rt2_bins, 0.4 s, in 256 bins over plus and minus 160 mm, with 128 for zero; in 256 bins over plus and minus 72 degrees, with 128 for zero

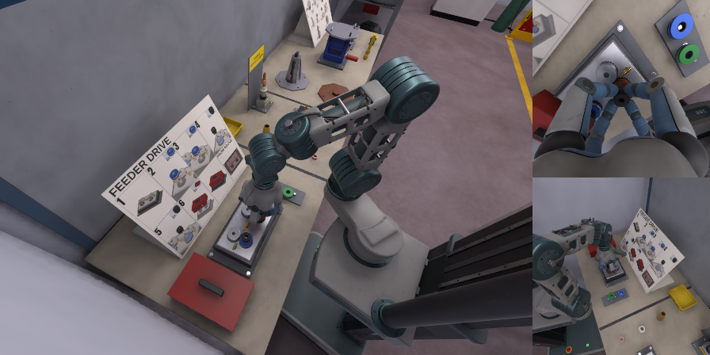R 378 140 879, 0 0 -100, -97 -26 0, 21, tips 0 -20 156, 21 0 156, 0 20 157, -19 0 157. Base. Camera 209 423 1529, 28 -50 -82, -81 -59 7

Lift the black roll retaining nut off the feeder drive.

0 109 138 145 127 128 107 246 128 130 127 125 128 125 128 125 126 130 128 126 128 128 128
